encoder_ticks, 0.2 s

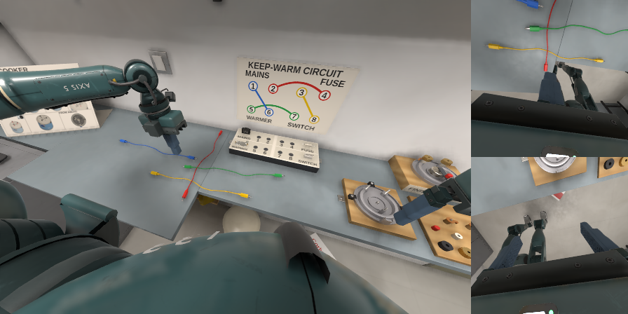R joints -9 124 16 134 -62 70 -133, 304 -286 1129, 0 0 -100, 0 -100 0, 110. L joints 111 73 -110 116 -75 84 -140, 376 303 1071, -6 -16 -99, -1 -99 16, 0. Torso joints 481. Base. Head 18 47. Camera 105 25 1408, 65 21 -73, 31 -95 0
1948,3461,2225,3578,1347,2846,534,110,3309,2881,797,3368,1191,3007,457,0,481,0,0,2048,2253,2583

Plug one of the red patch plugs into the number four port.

1948,3461,2225,3579,1346,2846,534,110,3306,2882,796,3368,1190,3003,456,0,481,0,0,2048,2251,2581
